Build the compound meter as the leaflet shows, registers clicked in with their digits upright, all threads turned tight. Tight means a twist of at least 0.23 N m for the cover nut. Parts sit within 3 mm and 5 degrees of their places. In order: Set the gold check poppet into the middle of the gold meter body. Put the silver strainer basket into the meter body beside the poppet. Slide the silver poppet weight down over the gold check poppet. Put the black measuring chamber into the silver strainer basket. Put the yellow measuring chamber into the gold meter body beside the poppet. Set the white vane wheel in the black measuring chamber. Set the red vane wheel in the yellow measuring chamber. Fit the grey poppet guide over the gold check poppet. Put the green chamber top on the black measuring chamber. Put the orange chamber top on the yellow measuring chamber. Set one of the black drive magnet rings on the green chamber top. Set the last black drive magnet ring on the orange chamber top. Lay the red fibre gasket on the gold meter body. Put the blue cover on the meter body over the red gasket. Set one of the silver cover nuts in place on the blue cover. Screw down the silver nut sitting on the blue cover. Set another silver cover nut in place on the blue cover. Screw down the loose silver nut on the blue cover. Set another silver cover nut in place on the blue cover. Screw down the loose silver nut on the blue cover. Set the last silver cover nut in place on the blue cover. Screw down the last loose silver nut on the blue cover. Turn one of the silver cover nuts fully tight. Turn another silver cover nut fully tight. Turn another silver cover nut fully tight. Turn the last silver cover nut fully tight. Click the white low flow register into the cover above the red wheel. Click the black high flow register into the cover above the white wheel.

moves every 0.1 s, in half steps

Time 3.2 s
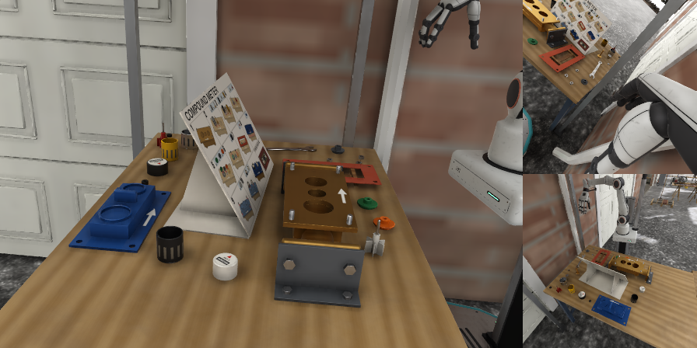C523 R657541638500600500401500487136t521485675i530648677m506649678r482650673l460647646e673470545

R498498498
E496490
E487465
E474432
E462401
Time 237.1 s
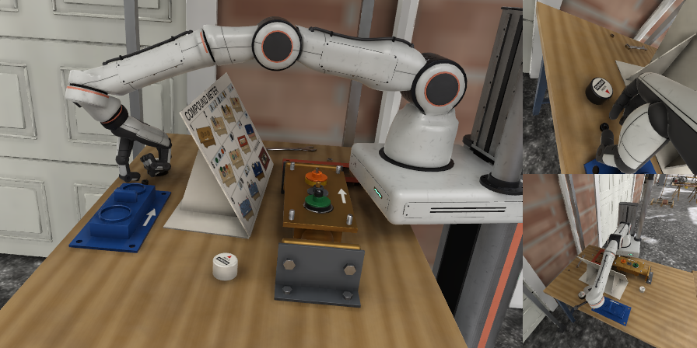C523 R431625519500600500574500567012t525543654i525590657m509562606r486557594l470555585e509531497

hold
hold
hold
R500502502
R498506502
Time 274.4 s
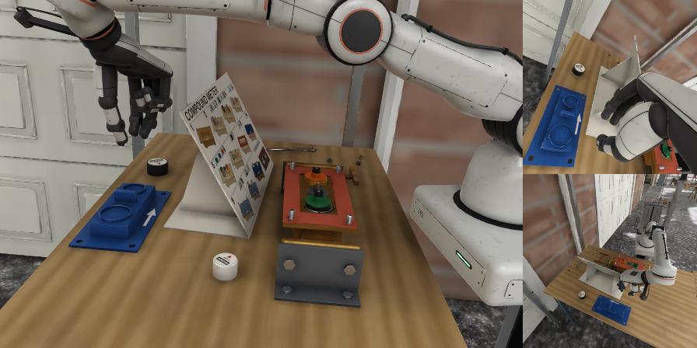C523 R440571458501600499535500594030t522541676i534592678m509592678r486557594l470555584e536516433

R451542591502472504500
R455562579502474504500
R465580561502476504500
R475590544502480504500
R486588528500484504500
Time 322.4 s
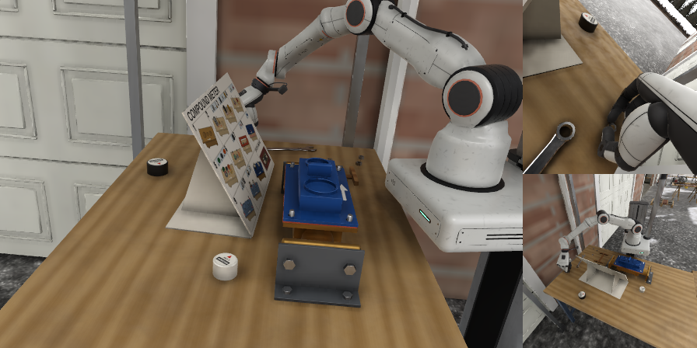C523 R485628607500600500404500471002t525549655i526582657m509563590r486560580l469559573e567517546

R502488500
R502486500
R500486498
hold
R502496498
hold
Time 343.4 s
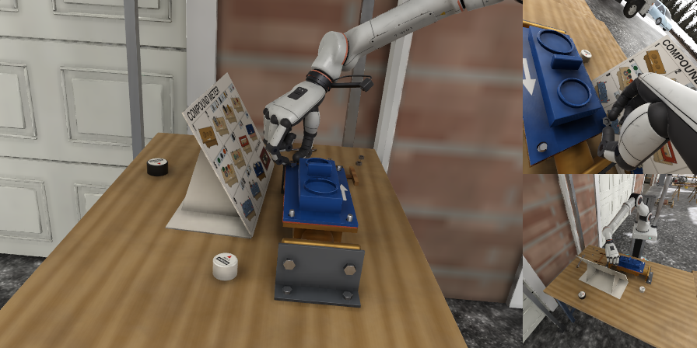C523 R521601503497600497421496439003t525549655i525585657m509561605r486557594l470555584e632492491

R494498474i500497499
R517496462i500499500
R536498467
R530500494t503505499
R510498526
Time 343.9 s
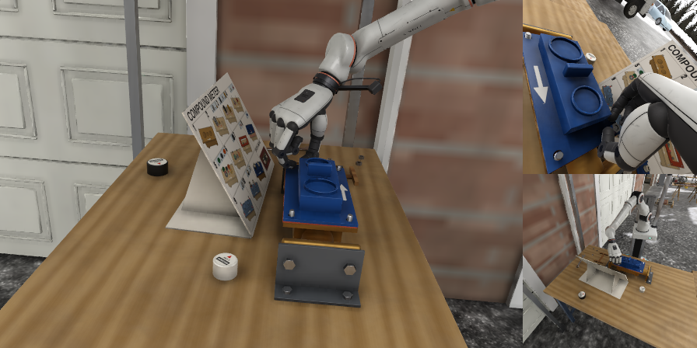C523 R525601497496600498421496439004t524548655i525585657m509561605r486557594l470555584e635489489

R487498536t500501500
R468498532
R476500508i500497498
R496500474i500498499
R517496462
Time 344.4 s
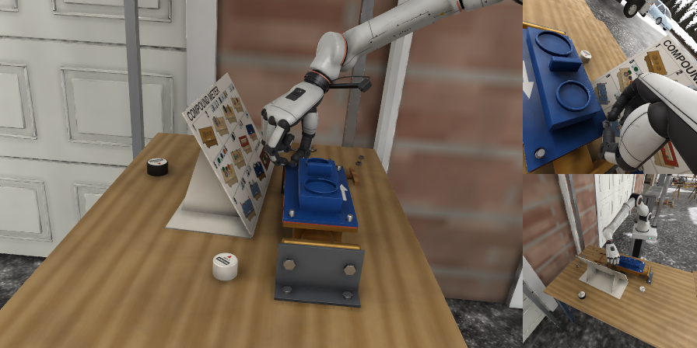C523 R521601501497600497421496439004t523547655i525585657m509561605r486557594l470555584e632493490

R534498467
R530502492t503504499
R510500526
R487498538t500500499
R468498530t500499500
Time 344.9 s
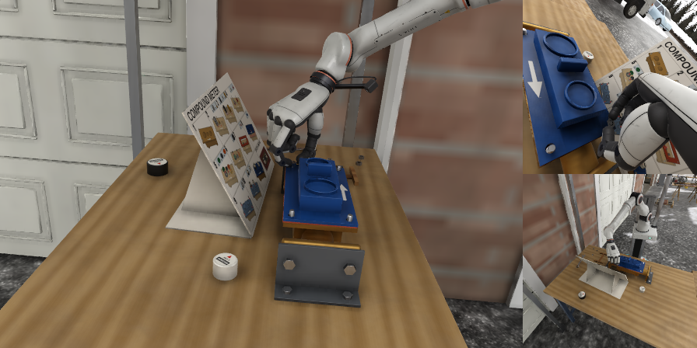C523 R523601501496600497421496439004t525549654i525588658m509561605r486557594l470555584e634491490

R476498506
R496498474
R517496462
R536498467
R530502494t502504499
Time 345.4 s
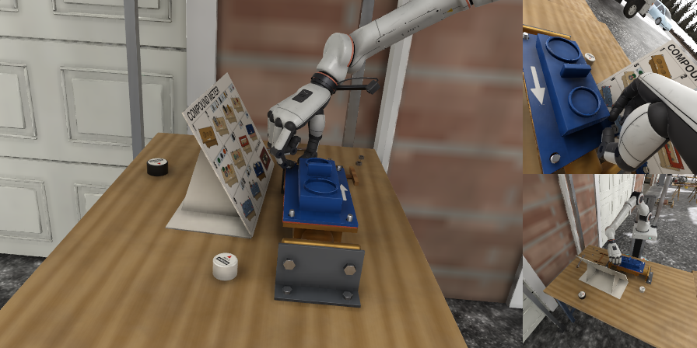C523 R525601497496600497421496439004t524548655i525585657m509561605r486557594l470555584e634489489

R510498526
R485498536
R468498532
R476500508
R494498474
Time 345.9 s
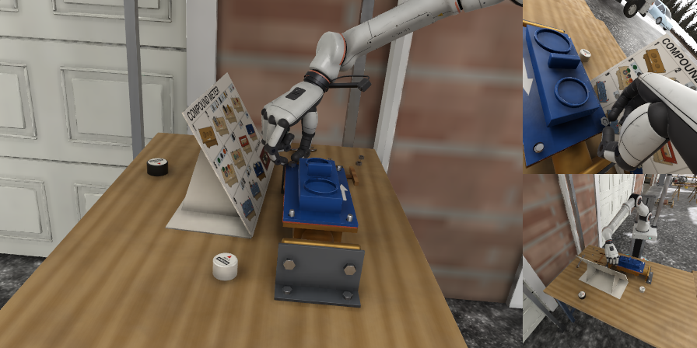C523 R521601501497600497421496439003t524549655i525585657m509561605r486557594l470555584e632493491

R515496462
R536496467
R530500494
R510500526
R487500536
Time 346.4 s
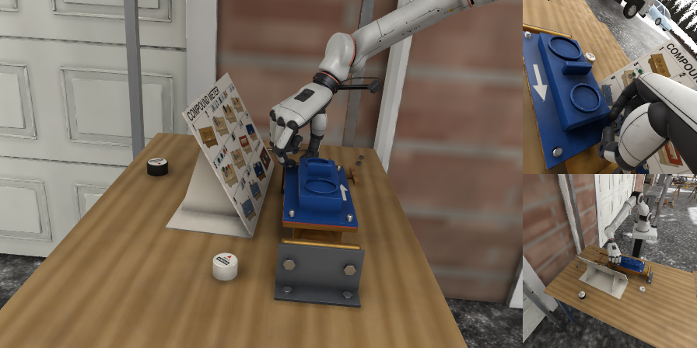C523 R525601499496600497421495439004t524549654i525587658m509561605r486557594l470555584e635489489

R468500532
R474500508
R496498474
R517496462
R536496467
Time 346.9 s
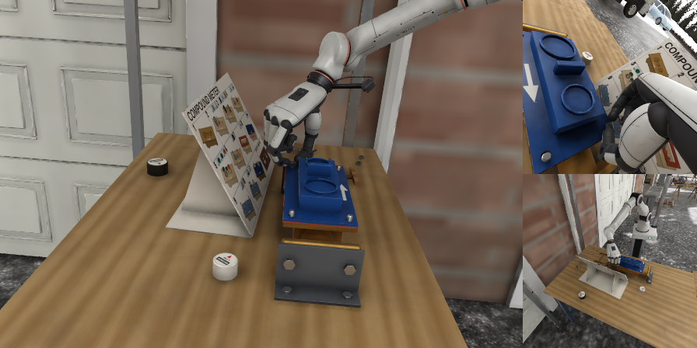C523 R522601499497600497420496440006t523546655i525585657m509561605r486557594l470555584e633491489

R528500494
R508500526
R487500538
R468498532
R474500520
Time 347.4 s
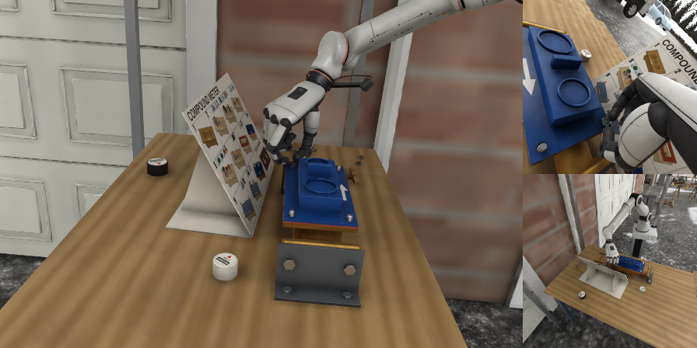C523 R522601502496600497421496439004t524549654i525586657m509561605r486557594l470555584e632492491

R490500508
hold
R502496498
hold
R504498484
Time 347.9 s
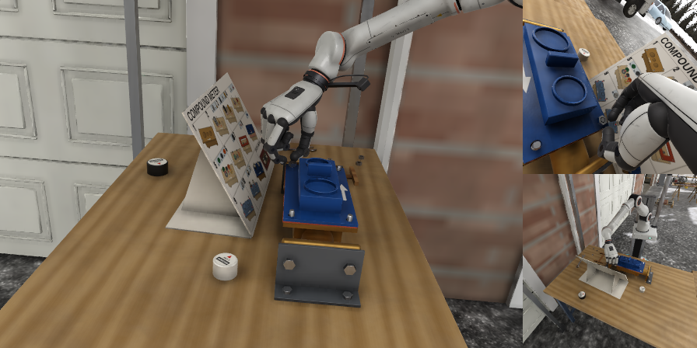C523 R520601503497600497420496440003t524549654i525585657m509561605r486557594l470555584e631494492

R507498466
R519496462
R534498469
R528502494t502504499
R510500526
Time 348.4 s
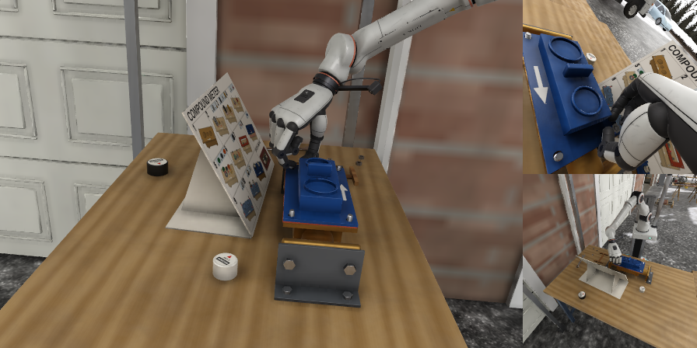C523 R525601497496600498421496439003t524549655i525585657m509561605r486557594l470555584e635489488

R487498538
R468498532t500499500
R476500506t500499500
R496500474
R517496462
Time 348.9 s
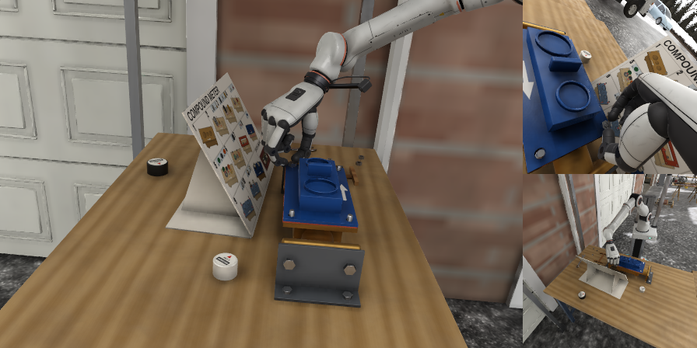C523 R521601500497600497421496439006t522545655i525585657m509561605r486557594l470555584e632493490

R536496469
R528500496t502504500
R508500526
R487498536t500501500
R468498532
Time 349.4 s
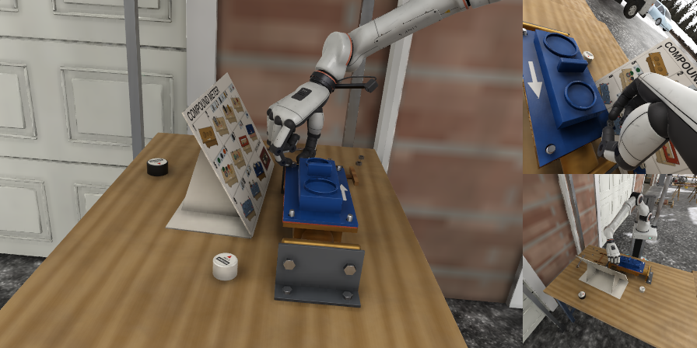C523 R524601500496600497421495439004t525549655i525587658m509561605r486557594l470555584e634490490

R476500506
R496500474
R517496462
R536496467
R530500494
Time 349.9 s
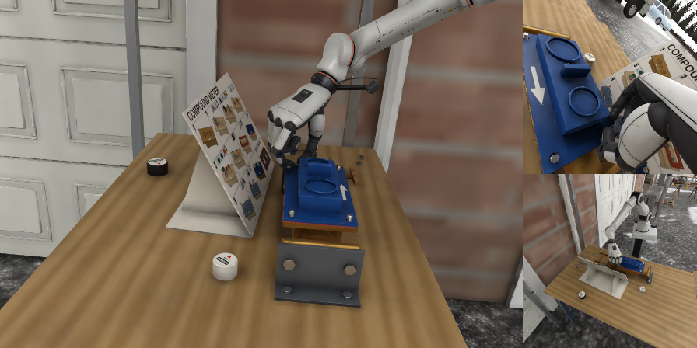C523 R525601497496600497421496439003t524549655i525585657m509561605r486557594l470555584e634489489

R510500526
R487500536
R466498532
R472500522
hold
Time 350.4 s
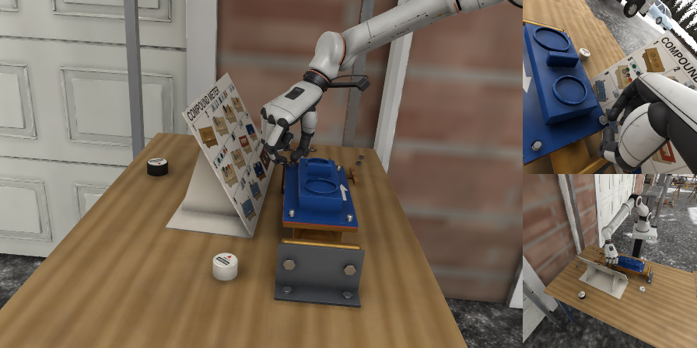C523 R520601503497600497421496439003t524549655i525585657m509561605r486557594l470555584e631494492

hold
hold
R504496480
R507496462
R523498462
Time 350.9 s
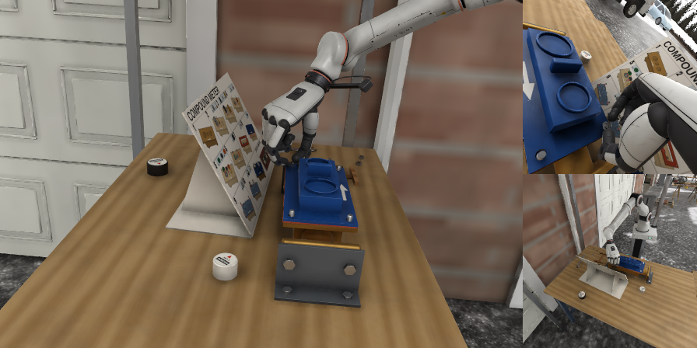C523 R521601500496600498420496439006t522546655i525585657m509561605r486557594l470555584e632492490

R536500473
R524502504
R504498532
R481498536
R468498528
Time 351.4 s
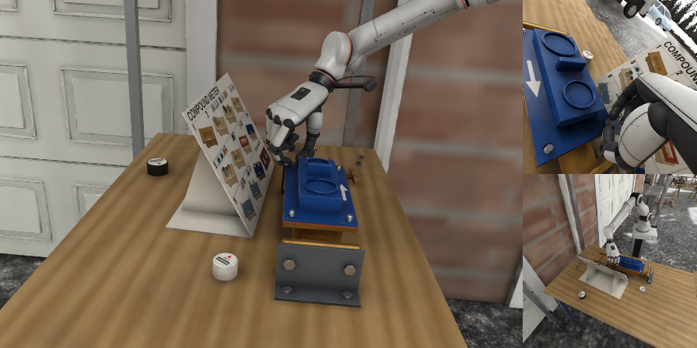C523 R522601502496600497421496439003t524549655i525586657m509561605r486557594l470555584e633491490

R480500496
R502498468
R523496464
R536498473
R524502504t502503499
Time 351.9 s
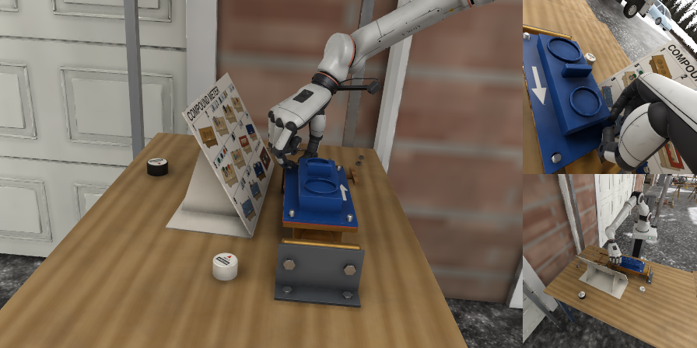C523 R525601497496600497421496439003t524549655i525585657m509561605r486557594l470555584e634489488

R502498532t500501500
R481498536
R466498528
R480500496t500499500
R502498468
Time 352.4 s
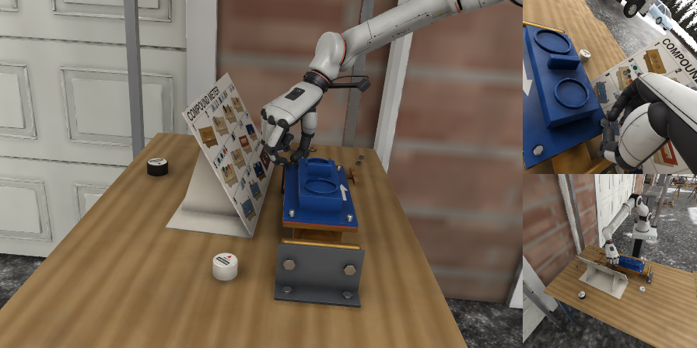C523 R521601501497600497421496439004t524548655i525585657m509561605r486557594l470555584e632493491

R523496464
R536498473
R524500504t502504499
R504498532t500501500
R481498536
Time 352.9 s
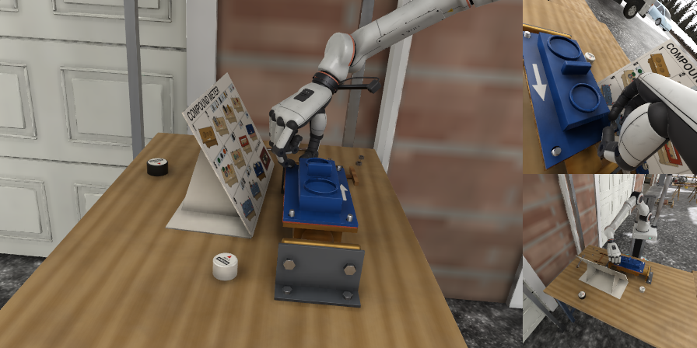C523 R524601500496600497421495439004t525549655i525588658m509561605r486557594l470555584e635489489

R466500528
R480500496
R502498468
R523494464
R536498473t502503499
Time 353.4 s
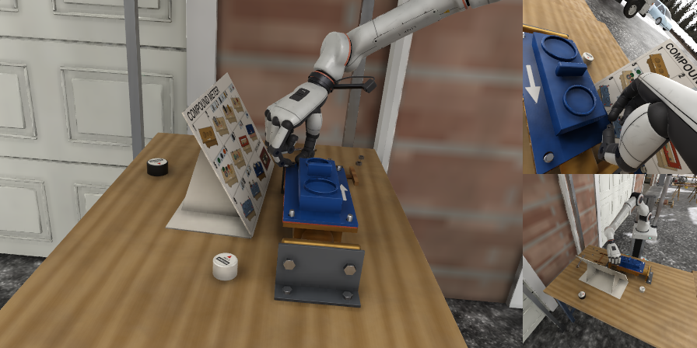C523 R524601497497600497420496440004t523547655i525585657m509561605r486557594l470555584e633491489

R524502504t502503499
R504498532
R481496536
R466498528
R480500496
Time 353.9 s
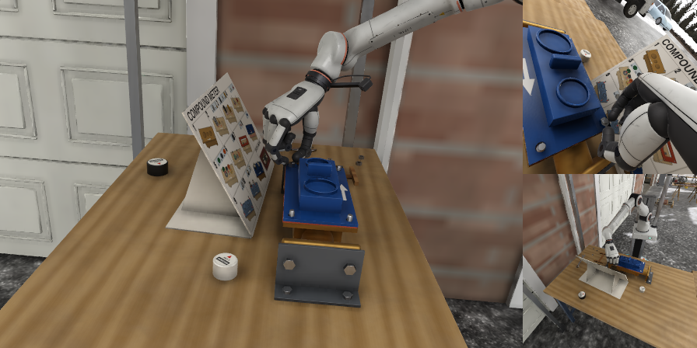C523 R521601502497600497421496439003t525549655i525585657m509561605r486557594l470555584e632493491

R500498468
R523494464
R536498473
R524502504
R502500532
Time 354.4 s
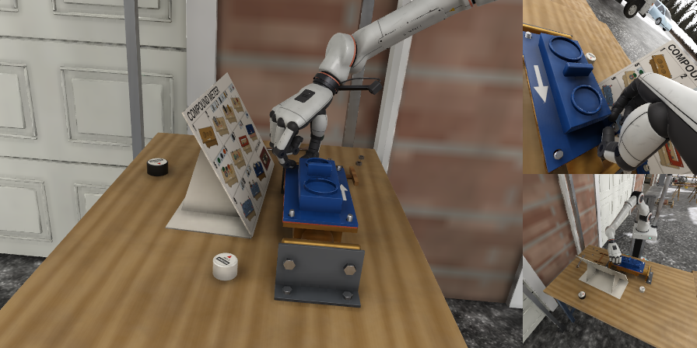C523 R525601498496600497420495440003t525549654i525585657m509561605r486557594l470555584e635489489

R481498536500498500500
R466498530502496500500
R480498498500496500500
R502498468500496500500
R525496462500496500500
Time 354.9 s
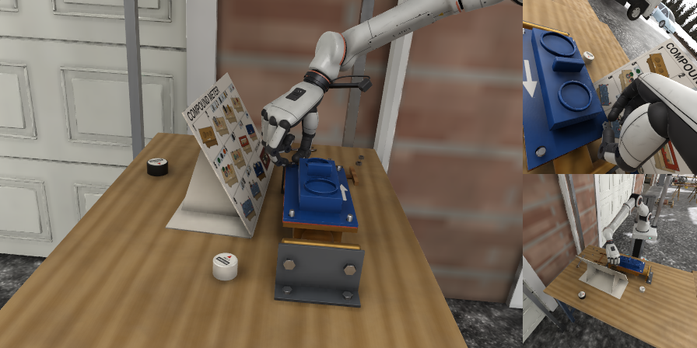C523 R522601499497600498423496436006t523546655i525585657m509561605r486557594l470555584e632493490

R536498475500496500500
R524500506500496500500
R500498532500496500500
R479500534498496500500
R462498529502496502500
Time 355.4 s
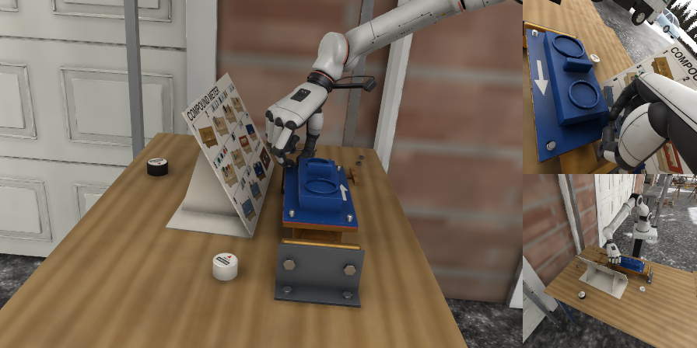C523 R522601501496600497426496433003t525549654i525585657m509561605r486557594l470555584e632493491

R474496506500496500500
R504498470
R527496466500496502500
R538498475500494502500
R522500506500496500500
